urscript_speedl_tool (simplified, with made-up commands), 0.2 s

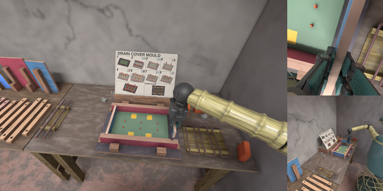R 177 592 425, 0 100 0, 100 0 -8, 13. Base. Camera 1492, 2 67 75, 100 -3 0

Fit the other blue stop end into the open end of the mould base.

speedl(in_tool([-0.015, -0.021, 0.018, 0.00, 0.01, -0.02]), a=5)
rq_move(237)
set_base([0.000, 0.000, 0.00])
